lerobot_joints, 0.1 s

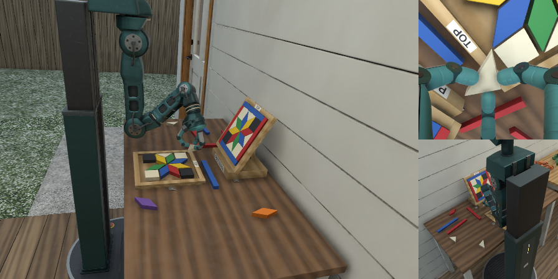R joints 5 -6 143 -35 -109 -141, 314 -81 888, 0 1 -100, -44 90 1, 26, tips 0 -22 136, 18 10 137, -18 10 136. Torso joints 662. Base. Camera 104 -1153 1431, 23 88 -42, 97 -21 9
{"j1.pos": 5.5, "j2.pos": -6.2, "j3.pos": 142.7, "j4.pos": -34.9, "j5.pos": -109.2, "j6.pos": -141.1, "grip.pos": 18, "thumb_x.pos": 0.0, "thumb_y.pos": -21.9, "thumb_z.pos": 136.3, "index_x.pos": 18.1, "index_y.pos": 10.4, "index_z.pos": 136.8, "middle_x.pos": -18.2, "middle_y.pos": 10.5, "middle_z.pos": 136.4, "t1.pos": 661.8, "forward.pos": 0.0, "left.pos": 0.0, "turn_left.pos": 0.0}

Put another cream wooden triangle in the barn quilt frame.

{"j1.pos": 21.6, "j2.pos": -6.7, "j3.pos": 141.4, "j4.pos": -32.1, "j5.pos": -105.2, "j6.pos": -143.8, "grip.pos": 8, "thumb_x.pos": 0.0, "thumb_y.pos": -19.2, "thumb_z.pos": 134.9, "index_x.pos": 13.5, "index_y.pos": 7.7, "index_z.pos": 133.9, "middle_x.pos": -14.4, "middle_y.pos": 8.6, "middle_z.pos": 133.6, "t1.pos": 661.8, "forward.pos": 0.0, "left.pos": 0.0, "turn_left.pos": 0.0}
